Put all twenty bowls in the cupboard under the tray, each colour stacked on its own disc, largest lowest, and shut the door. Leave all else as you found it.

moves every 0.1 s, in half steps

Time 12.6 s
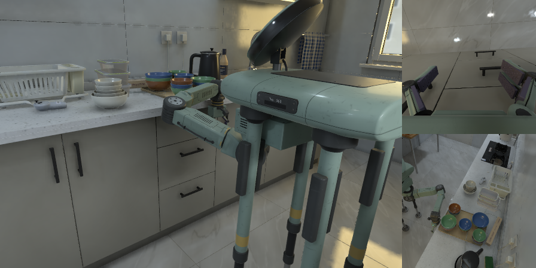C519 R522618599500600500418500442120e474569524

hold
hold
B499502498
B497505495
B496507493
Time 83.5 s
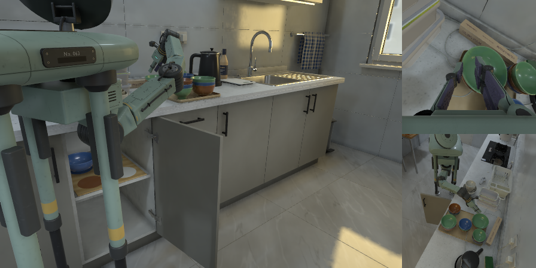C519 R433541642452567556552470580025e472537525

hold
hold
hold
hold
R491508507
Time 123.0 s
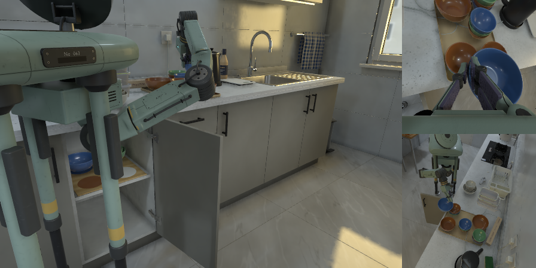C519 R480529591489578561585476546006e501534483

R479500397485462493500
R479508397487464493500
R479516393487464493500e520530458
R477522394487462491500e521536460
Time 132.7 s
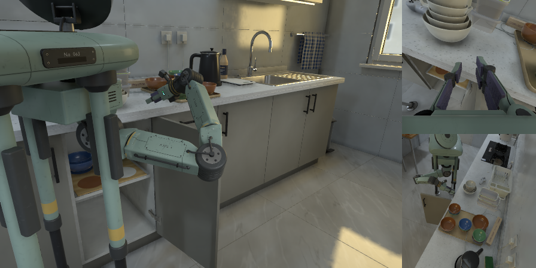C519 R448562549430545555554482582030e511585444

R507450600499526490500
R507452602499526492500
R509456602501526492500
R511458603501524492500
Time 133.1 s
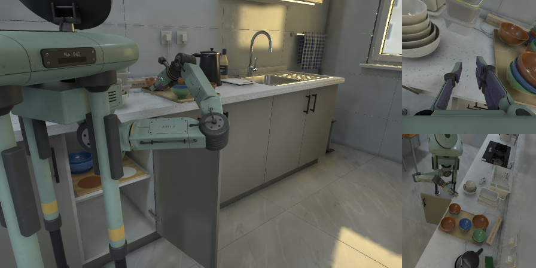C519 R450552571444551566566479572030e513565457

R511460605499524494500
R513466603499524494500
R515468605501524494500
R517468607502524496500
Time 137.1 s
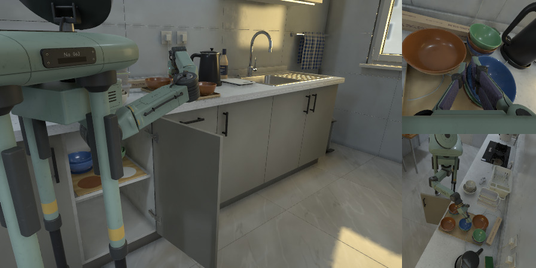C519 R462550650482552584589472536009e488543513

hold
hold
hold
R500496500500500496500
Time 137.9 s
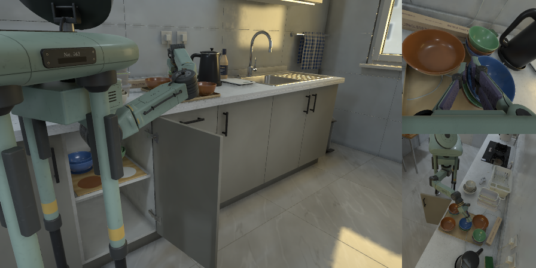C519 R462546650484553584588468536008e486541514

hold
hold
R500498498502500498500
hold
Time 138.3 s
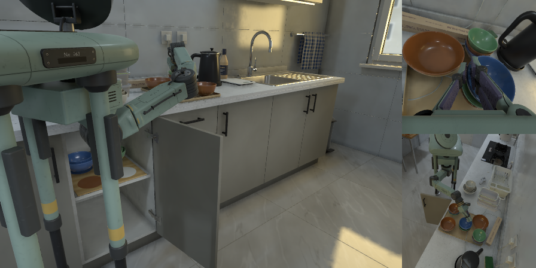C519 R462545650485552584588468536008e486540514

hold
R501482494502498500500
R501466484504494500500
R501456464508488499500
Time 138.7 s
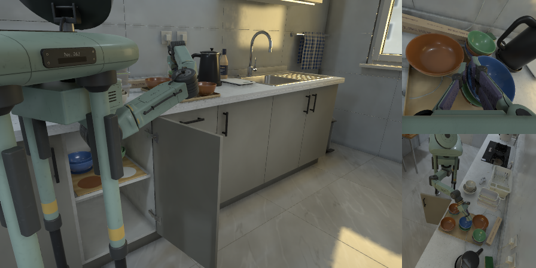C519 R462542649483551584587467537008e487540512

R499456444512482499500
R497462422512480497500
R492472408510478497500
R489480397508478495500
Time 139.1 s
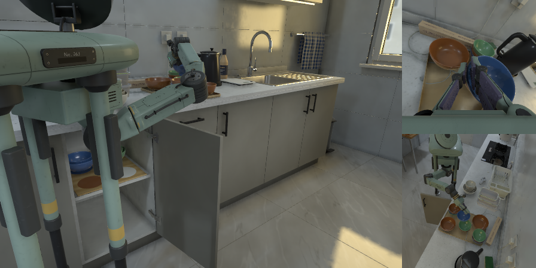C519 R462534633472544585581462546008e497541499

R489488395505480494500
R484492389503480494500
R485496391503478494500
R485500393501478494500
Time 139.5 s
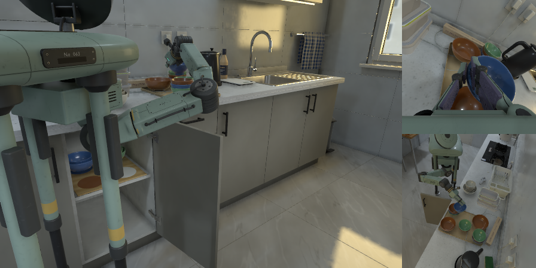C519 R459532610463542583572457555008e506546482

R486504391501480494500
R485506391500482496500
R485512391498480496500
R485516393495480494500
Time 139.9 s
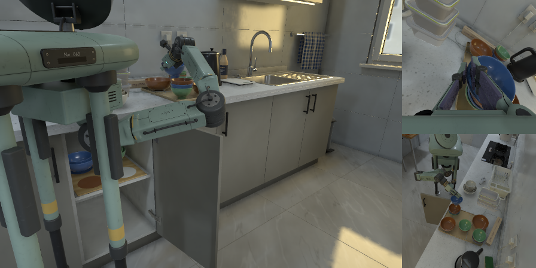C519 R456533586454543577562454563008e511554466

R487522393495482494500
R487528395494482495500
R487534397490482495500
R487540397488482495500e501536440
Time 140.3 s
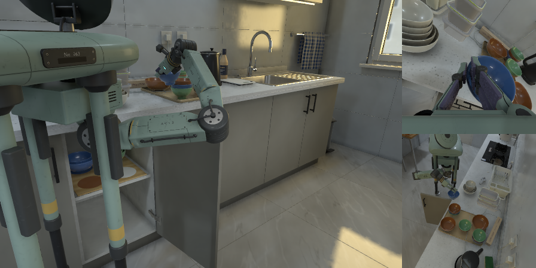C519 R453538566447548570553454571008e513562453

R487544399486482495500e497534446
R487550401484482497500e496540448
R490556403482482500500e494544448
R494558404480480504500
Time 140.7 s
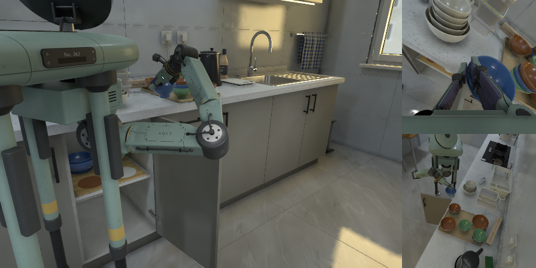C519 R451549542440557556542462583008e512571440

R496562410479480508500
R499572418479482514500
R502580428482484522500
R501590442486490527500
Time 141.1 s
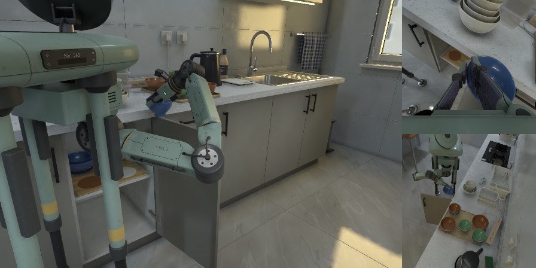C519 R451565524428556540534478592008e508588431

R492596457492494529500e446622455
R480596476498496526500e437618465
R469592493502498522500e432612480
R455588510503496516500e440596497
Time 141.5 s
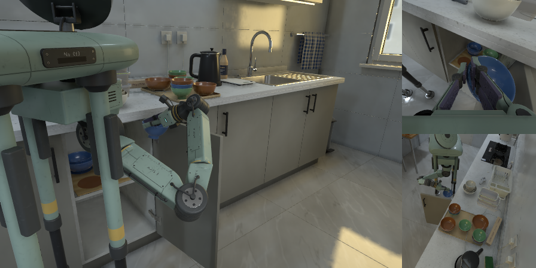C519 R447586518416540537535488593008e494615424

R444582521505494510500e449578510
R432578530505492506500e460566522
R431568536504492502500e473548530
R425564541504490500500
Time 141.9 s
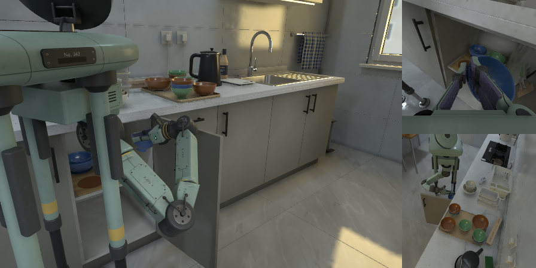C519 R435601523412534534531487594008e484630428

R424558545504490498500
R420556547506490495500
R422552549506490495500
R420546551506490495500
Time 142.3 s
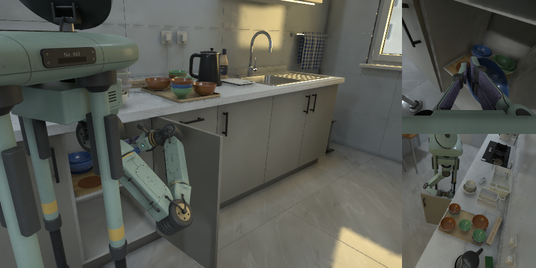C519 R415615535410534526522483596005e483636439

R418542551504492496500
R416540551504492496500e493518577
R414536552504492496500e485518580
R414530552504494496500e483514582
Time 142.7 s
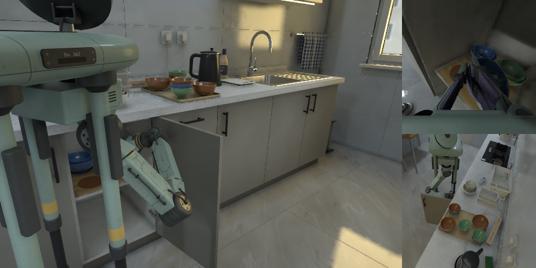C519 R397624546409536520514480597005e481640456

R410526554504496498500
R410522554502498498500
R408518554500498498500
R408512552
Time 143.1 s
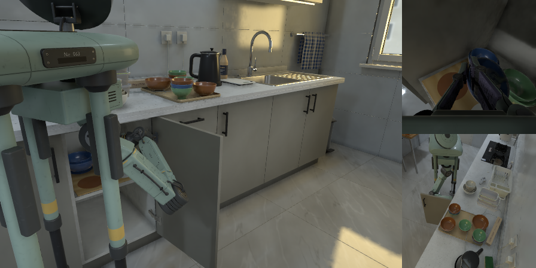C519 R377629557409538517509479597005e477641476

R406508552e461502582
R404504552e455500580
R406502550500504500500
R408502548498508498500
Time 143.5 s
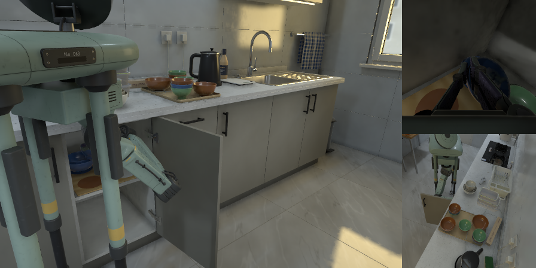C519 R356631567409539516509480597005e468640494

R409504544498510498500
R419508535498514496500
R434510526499518492500
R453520512499522488500
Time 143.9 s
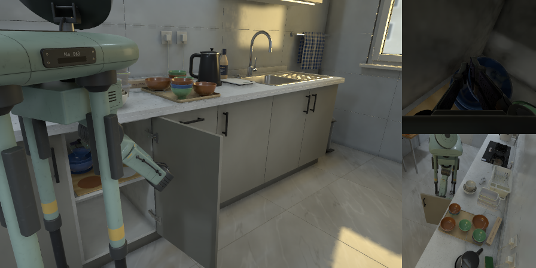C519 R340633574412542522515481597005e459637507

R470530503497526484500
R482536496496526482500
R489540493497522484500
R494536495497516488500
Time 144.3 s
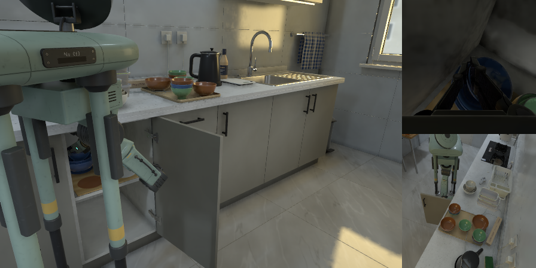C519 R334641574424554537531481593005e453640507

R498528496497508494500
R500514498500504498500
R502508500
hold
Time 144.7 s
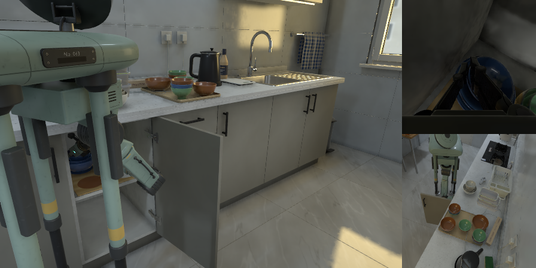C519 R333645573427556540535480592005e451642505

hold
R500500500500500500500
hold
hold
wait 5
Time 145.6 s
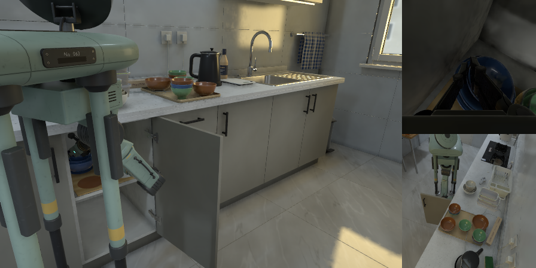C519 R333645573427556540535480592005e451642505

R500500500500500500519
hold
hold
hold
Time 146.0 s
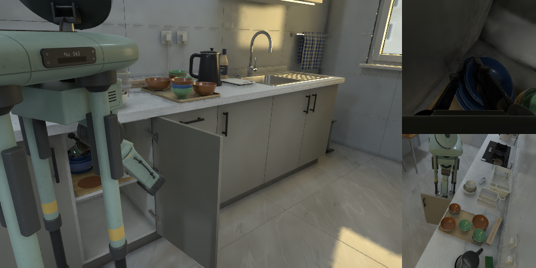C519 R333645573427556540535480592020e451642505

hold
hold
hold
R500492500500498502500
R502478500501496506500
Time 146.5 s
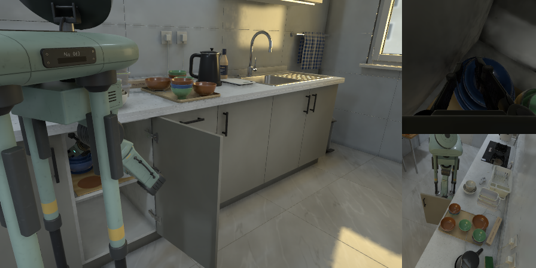C519 R333643573426555539534480592025e451641505

R508466499505492508500
R518464496510484505500
R530468493516474503500
R543480488518470500500
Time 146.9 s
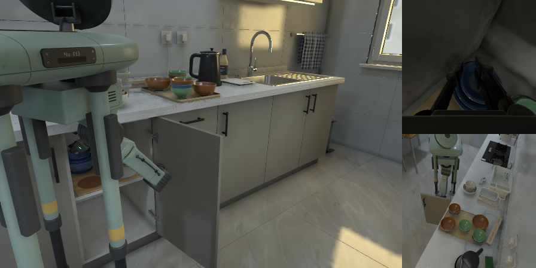C519 R338636572419549533522472594025e458638506

R560488477518468500500
R577492465516468499500
R591496458510472499500
R598496451504476502500e568488432
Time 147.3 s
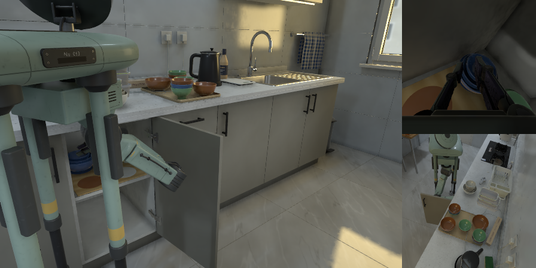C519 R356635564414546520502463593025e474632499

R596496450500482502500e556496423
R596494448498488504500
R598492445496492504500
R598488445493496507500
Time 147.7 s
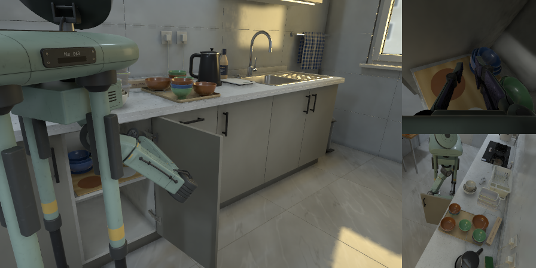C519 R377633553411543514497463593025e485632479

R596484446491500509500
R595480444489504511500e519500390
R593478444487508513500e506500385
R590474446487510513500e500494390
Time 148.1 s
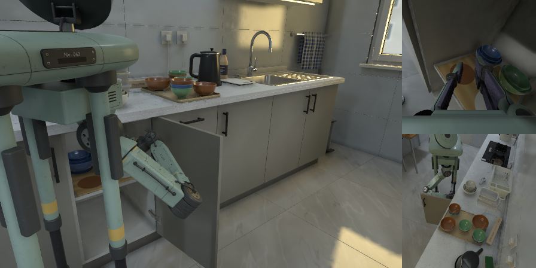C519 R397628541408536516506471595025e490631455

R592468448487512513500e494488390
R590464450487514515500e489486397
R592458450487516515500e485482399
R588454454487518515500
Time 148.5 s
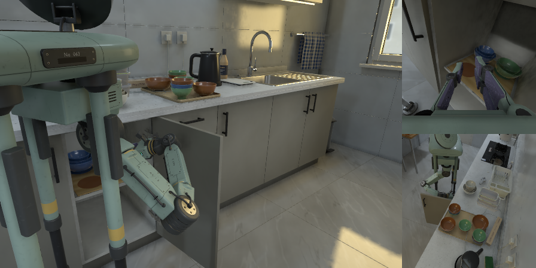C519 R415621531407528524518479596025e487628431

R585446461487518511500
R581438465489518509500
R578430471488518505500
R573420480486516501505
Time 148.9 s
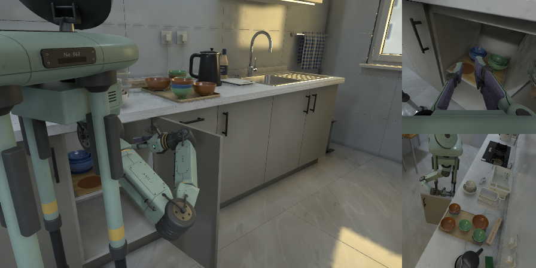C519 R435605523410526536535490593025e486621416

R565412490486516497500
R556410501487516493500
R547404514489516489500
R534402525489514485500
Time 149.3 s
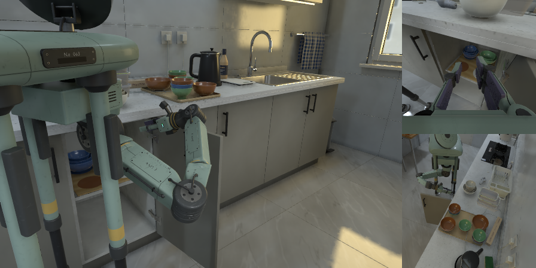C519 R446585524418536544545495589030e495605415

R524406540490516483500
R513412557494518482500e550380544
R504422574496518482500e545382552
R501428586499518484500e536380563
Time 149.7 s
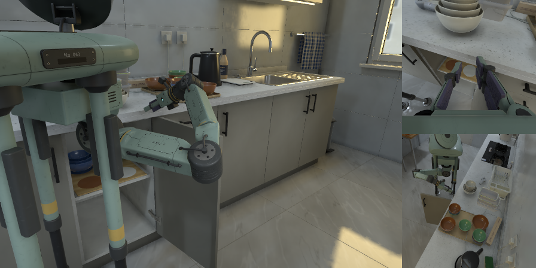C519 R448567537429549551555492583030e506579424

R500436594501520486500e524390566
R501442598503520486500e514394567
R501450600503520488500
R503454604503522490500
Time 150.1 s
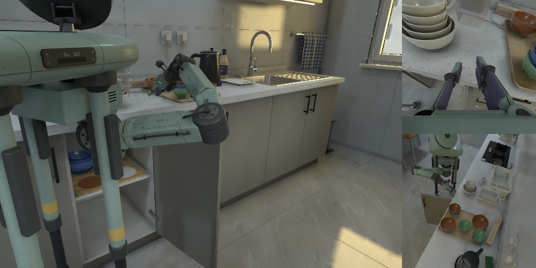C519 R448556558442556560564486575030e510556439

R503458606503522490500
R505460608505522490500
R510464610505522492500
R511468607505520492500e485458586
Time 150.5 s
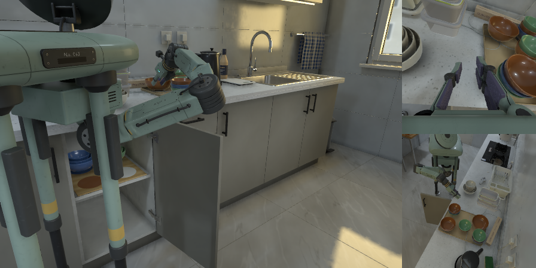C519 R450548581456558568574480565030e507538455

R513472607503520492500e490486595
R516474611503522494500e489498599
R520478611506522495500e484500596
R522484611506522497500e480506592
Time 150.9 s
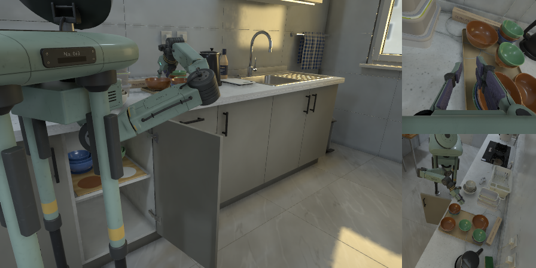C519 R453542605468558575581475553030e504536477

R525490608506522497500e473500585
R528492610506522497500e467494581
R531494608508522499500e469512583
R533500604508522499500e469518579
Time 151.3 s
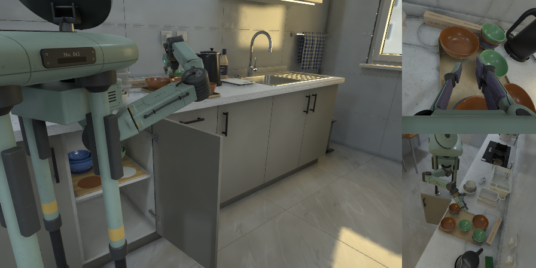C519 R459541628480555581588473540030e498538495

R534506591506518499500e468510565
R528504574506514501500
R523504552506512501500
R515504537
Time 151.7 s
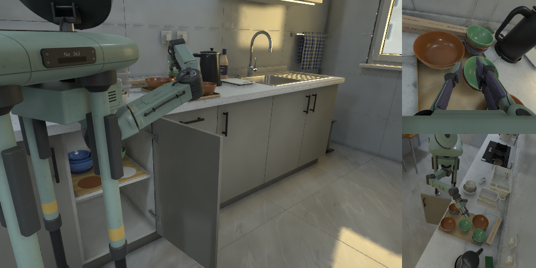C519 R465542642487553584591473531030e492539507

R508504521502506500500
hold
hold
hold
hold
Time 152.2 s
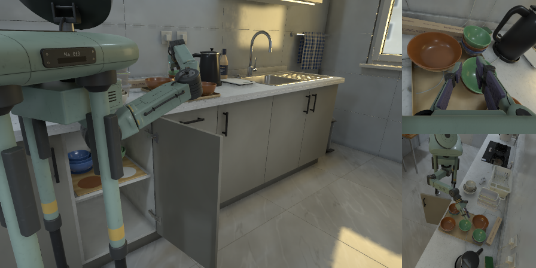C519 R465542644489552585592472529030e490540508

hold
hold
R500500502
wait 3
R497508508
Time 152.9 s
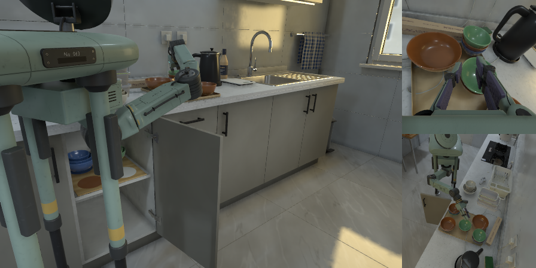C519 R465542644489552585592472529030e490540509

R492516519
R488526525
R488534525
R488536521
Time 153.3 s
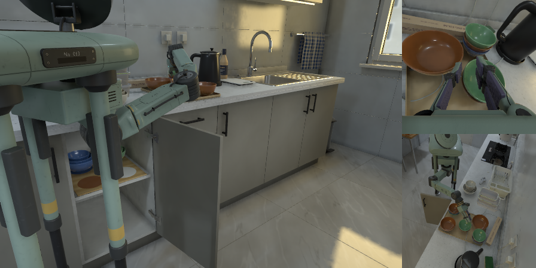C519 R463548649489552584592472529030e488542512

R493534517
R497528510
R497524506
R498516502
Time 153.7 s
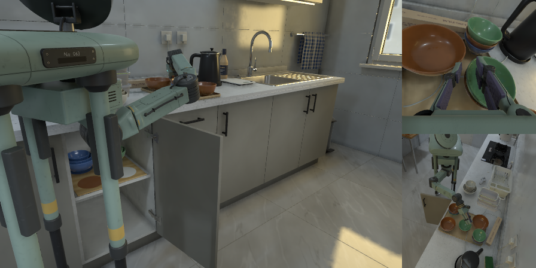C519 R462554652489552585592472529030e488545514

hold
hold
R500498500500500500470
hold
hold
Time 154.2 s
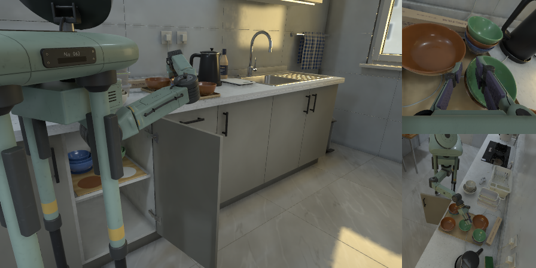C519 R462554652489552585592472529026e488545514

hold
hold
hold
hold
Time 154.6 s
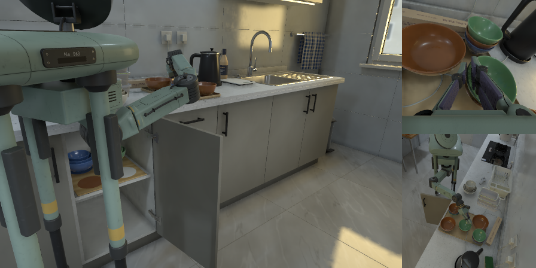C519 R462554652489552585592472529009e488545514

hold
hold
hold
hold
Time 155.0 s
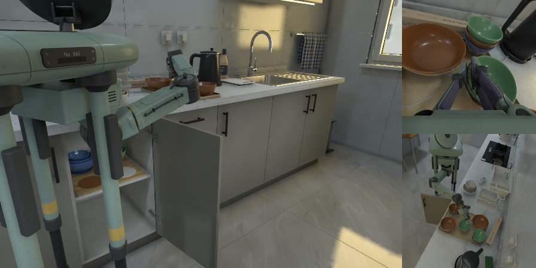C519 R462554652489552585592473529008e488545514

R500498500502500496500
R500492500501500492500
R498480500501500492500
R498472500
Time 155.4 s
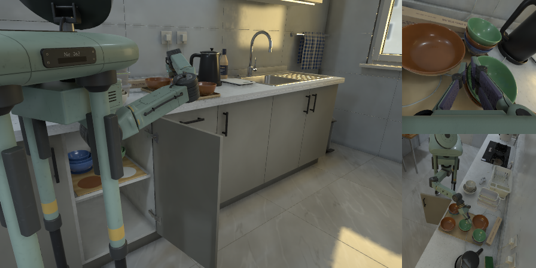C519 R462553652491552585590469529008e487544514

R500478498500500498500
R502490498500500498500
hold
hold
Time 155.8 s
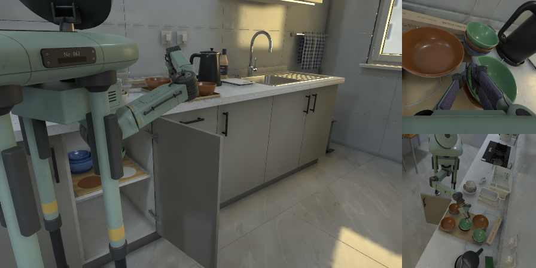C519 R462550651491552585590468529008e487542514

R499482494504498498500
R501464484508494497500
R501450466514490499500
R497446448518486498500
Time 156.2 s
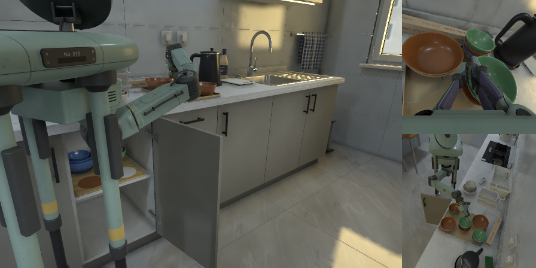C519 R462544648488547587589465531008e490541510

R496450430520482496500
R493460416518480494500
R490472405513480493500
R485480397509478493500
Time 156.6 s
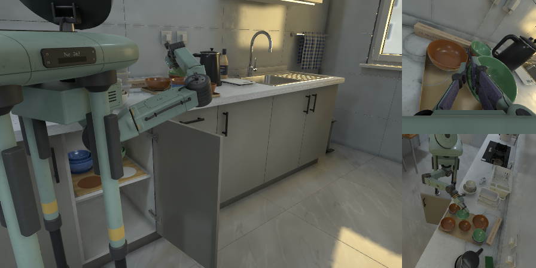C519 R461535630478536591583458537008e501543494

R483488395505478494500
R485494395503478492500
R485496393501478492500
R485498391501478494500
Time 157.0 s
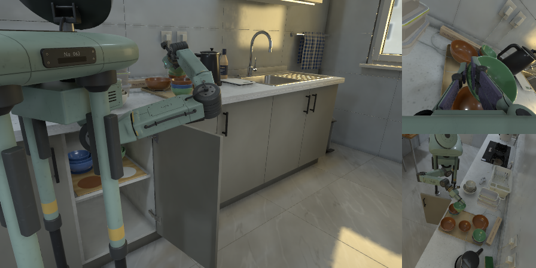C519 R457533607467535588574452547008e508549477

R485502391499478494500
R485506393497478492500
R485510391497476492500
R484514389495476494500
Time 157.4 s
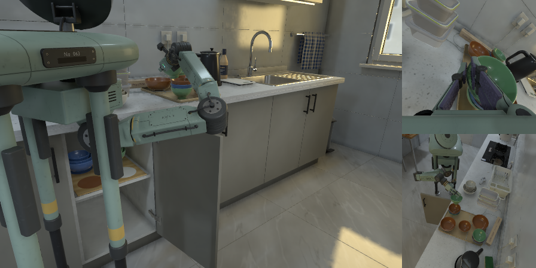C519 R455534586457537582565449557008e512558462

R487520395492478495500
R487526393490478495500
R487530395488478495500
R489536397484478497500
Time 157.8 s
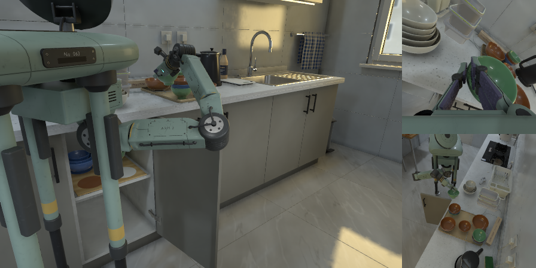C519 R452539561445544572552451570008e513568451

R489540395480478498500
R491544398478478500500
R494550402474478506500
R496556406473478512500
